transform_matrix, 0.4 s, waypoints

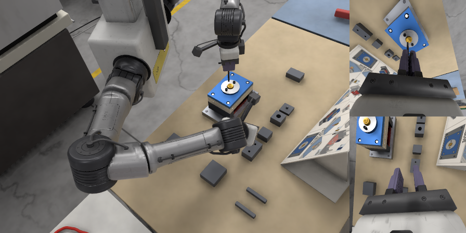R 430 -304 179, 16 63 -76, 97 -24 0, 26. L 357 -87 218, 0 -1 -100, -24 97 -1, 4. Base. Camera 459 -827 967, -25 55 -80, 96 22 -15
right matrix: 0.184 0.970 0.161 0.430 0.738 -0.245 0.629 -0.304 0.650 0.003 -0.760 0.179; gripper: 0.026
left matrix: -0.971 -0.238 -0.003 0.357 -0.238 0.971 -0.006 -0.087 0.005 -0.005 -1.000 0.218; gripper: 0.004
base: 0.000 0.000 0.000

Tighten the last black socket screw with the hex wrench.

right matrix: 0.184 0.969 0.162 0.430 0.738 -0.245 0.629 -0.303 0.650 0.004 -0.760 0.179
left matrix: -0.643 -0.766 0.000 0.350 -0.766 0.643 -0.006 -0.101 0.005 -0.004 -1.000 0.217; gripper: 0.000
